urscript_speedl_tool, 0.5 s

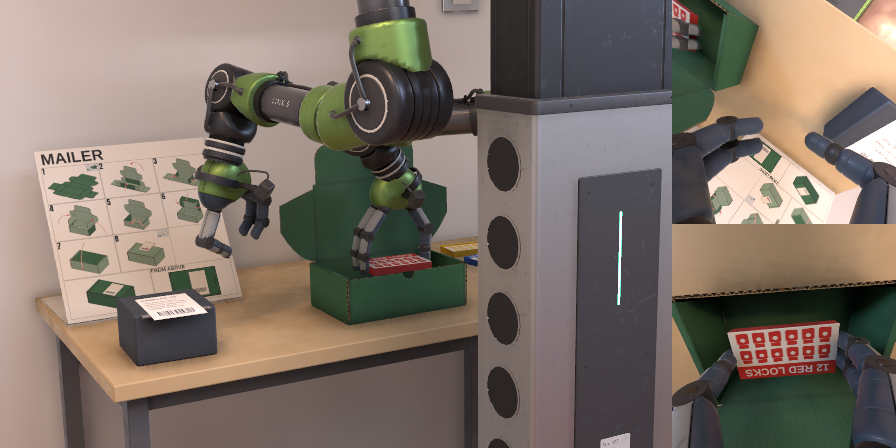R 85 413 1733, -4 100 2, -88 -3 -47, 105, tips 0 -60 148, 12 62 148, -12 62 148. L -156 355 1597, 13 92 36, -57 37 -74, 40, tips 0 29 130, 12 -28 131, -12 -28 130. Base. Camera 492, -1 20 98, 100 3 0

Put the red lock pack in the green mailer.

speedl(in_tool([0.002, 0.000, 0.083, 0.04, 0.03, 0.03]), a=5) # right
rq_move(73) # right
set_thumb([0.000, 0.000, 0.000]) # right
set_index([0.000, 0.000, 0.000]) # right
set_middle([0.000, 0.000, 0.000]) # right
speedl(in_tool([-0.001, 0.001, 0.000, 0.00, 0.00, 0.00]), a=5) # left
rq_move(174) # left
set_thumb([0.000, 0.000, 0.000]) # left
set_index([0.000, 0.000, 0.000]) # left
set_middle([0.000, 0.000, 0.000]) # left
set_base([0.000, 0.000, 0.000])
